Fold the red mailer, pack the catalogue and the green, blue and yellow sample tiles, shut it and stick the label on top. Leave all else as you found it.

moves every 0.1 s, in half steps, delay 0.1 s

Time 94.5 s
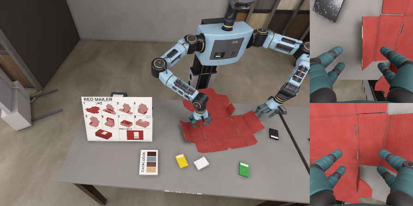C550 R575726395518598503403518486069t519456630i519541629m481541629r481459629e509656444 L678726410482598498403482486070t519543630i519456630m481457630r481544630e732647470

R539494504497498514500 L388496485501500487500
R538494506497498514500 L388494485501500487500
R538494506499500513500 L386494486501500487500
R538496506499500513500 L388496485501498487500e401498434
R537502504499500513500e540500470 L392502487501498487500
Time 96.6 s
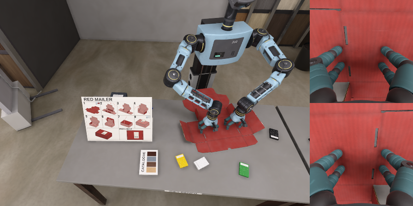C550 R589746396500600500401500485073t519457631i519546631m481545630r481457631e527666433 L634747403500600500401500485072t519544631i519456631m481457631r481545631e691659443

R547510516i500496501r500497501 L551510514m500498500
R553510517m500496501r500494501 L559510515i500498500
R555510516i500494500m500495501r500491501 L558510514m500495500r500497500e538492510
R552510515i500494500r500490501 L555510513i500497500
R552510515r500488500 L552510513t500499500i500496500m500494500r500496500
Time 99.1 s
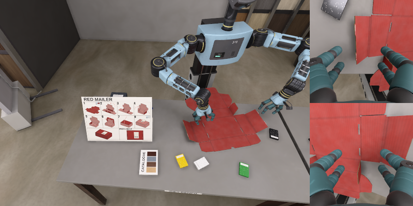C550 R578718396524597504404524485071t519456631i519543631m481544631r481456631e508654445 L684719412476597496404476485072t519544631i519456631m481456631r481543631e736644477

R463516496501500494500 L489516498500500507500
R424532489503500486500 L479534495499500516500
R394546481502502479500 L472550490498500521500
R393552479503502476500 L469554490496500522500
R419562485502500472500 L475562493495500528500
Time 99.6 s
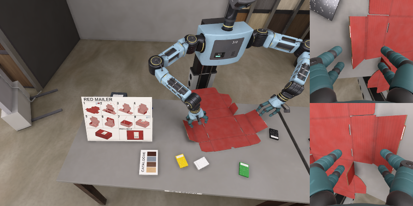C550 R567724394532595505406532486071t519456631i519543631m481544631r481456631e504655449 L680724411468595496406468486072t519544631i519456631m481456631r481543631e736647476

R455568492505500468500 L482568495494500533500
R493566500504500461500 L483566497491500540500
R518556505505500458500 L476554497491500543500
R536538507504500463500 L464536498493498536500
R545516508503502473500 L453516496495498528500e488526489
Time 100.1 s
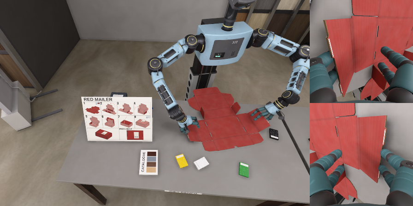C550 R561736392555583509418556487072t519456631i519544631m481544631r481456631e503660453 L674737410445583492418444488072t519544631i519456631m481456631r481543631e735656476

R548492510500500490500 L449490494498500511500
R554470511499500503500 L446470496499500498500m500503500
R564454512497500514500i500492501m500490501 L438452494501502484500i500508501m500508500
R572444513497500524500i500486502m500485502 L428444494503500476500i500513502m500513501
R586444516496498529500i500480503m500479502 L417442492506502469500i500518502m500518502
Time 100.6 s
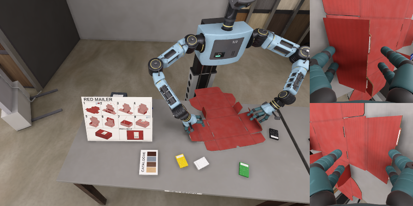C550 R569732394555583508418556488087t519456631i519559628m481560628r481456631e504661452 L666733408444583491418444488085t519544631i519443629m481443629r481543631e733656473

R596450516495498532500i500476503m500475503e534480450 L407448491506500467500i500522503m500521503
R602464517496500529500i500474503m500472503 L400460489506500467500i500525502m500524502
R601478516495500528500i500476502m500474502 L397476488506500469500i500526502m500525502
R592488514495500525500i500485500m500483500 L400490489505500472500i500521501m500520501e409474424
R580486513494500523500i500503500m500503500 L413488490503500476500i500503500m500507500e412476436
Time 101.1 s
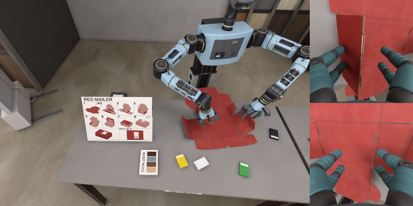C550 R588724396532595505406532486062t519456631i519535631m481534631r481456631e511657442 L648724405468595496406468486064t519544631i519464631m481463631r481543631e721646458

R555490513496500515500i500510500m500511500 L443488498i500492500m500494500
R526494509i500511500m500512500 L479494505i500489500m500490500
R476500500502500492500i500507500 L530500508497498509500i500491500m500490500
R434506492504500478500m500504500 L571506512496500522500
R404518488505500465500 L600518514495500535500
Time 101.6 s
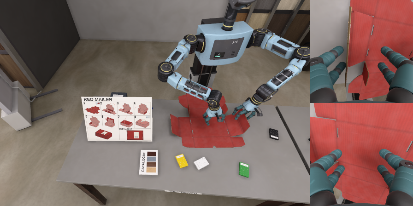C550 R594723397526597504405526486070t519456631i519543631m481543631r481456631e518656436 L641723405474597496405474486070t519544631i519458631m481458631r481543631e711643450

R394522488506500459500 L606522517494500541500
R396504487504500463500 L605506518493500536500
R402476488502500472500 L599478517495500528500e569508586
R412446488 L591448515
R424432492501500494500 L576432511499500506500
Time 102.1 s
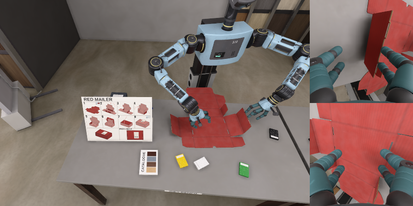C550 R573723394549587507414549487071t519456631i519543631m481544631r481456631e504657450 L662723408451587492414451487072t519544631i519456631m481456631r481543631e731649469

R452430494499500513500 L546430510504500488500
R480438499498500528500 L518436505505500472500
R501444502495500542500 L498442501508500458500
R510450500493500543500 L490450500507500457500
R508464502495500532500 L492464498505500468500
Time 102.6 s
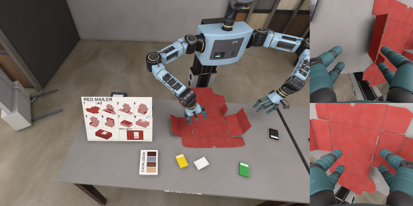C550 R565710393536593506408536486071t519456631i519543631m481544631r481456631e501652453 L670710409464593495408463486072t519544631i519456631m481456631r481543631e734643474

L496480501502500482500
hold
hold
hold
hold
hold
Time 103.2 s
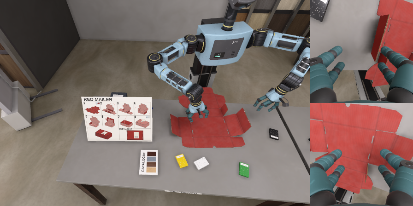C550 R566706393526597504405526485071t519456631i519543631m481544631r481456631e503651450 L669706409474597496404474486072t519544631i519456631m481456631r481543631e731638469

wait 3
R526504509499504506500t500488500i500513500m500512500r500488500e510496486 Lt500493491i500512485m500512485r500488485
R550510516499508513500t500483501i500521500m500521500r500479500 Lt500484482i500515482m500515482r500485482
R571514522498510518500t500484501 Lt500486483i500513483m500513483r500487483
R575514524498510518500t500489499 Lt500490488i500508489m500508489r500492489
R576514525498510518500t500495499 Lt500498499i500506497m500506497r500494497
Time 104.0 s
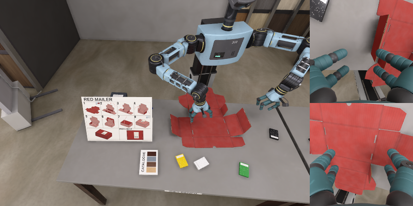C550 R572708395520598503403521489104t519440632i519560632m481561632r481439632e506650446 L669706409475597496404474486044t519530616i519470616m481470616r481530616e731638469

R576514525498512518500 Lt500498498i500502498m500502498r500498498
R576516525498512518500i500501500 Lt500495497i500507497m500507497r500493497
R573520525498510518500 Lt500488493i500516491m500516491r500484491
R566532522497510517500e563508454 Lt500499499i500502498m500502498r500498498
R554548519497508514500 Lt500504500i500495500m500495500r500506500
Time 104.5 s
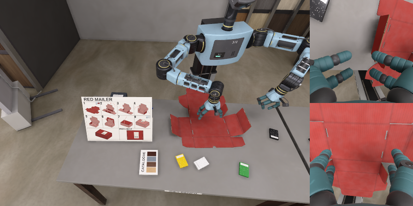C550 R587712400507600501400507497112t519435631i519565631m481565631r481435631e517653436 L669706409474597496404474486026t519522609i519480609m481480609r481520609e731638469

R535578512498506508500 Lt500507502i500490503m500490503r500510503
R517602508 Li500494502
R506620505
R499622503
R498606504
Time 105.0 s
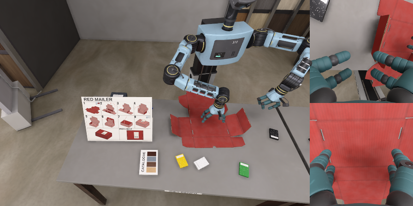C550 R595728402500600500400500501112t519435631i519565631m481565631r481435631e526659431 L669706409474597496404474486035t519526610i519475610m481474610r481525610e731638469

R497584502e516530501
R497562502
R501548502 L500500500
R518530502500496500500 L500506486502500499500
R536516502500494500500 L500510468501500497500
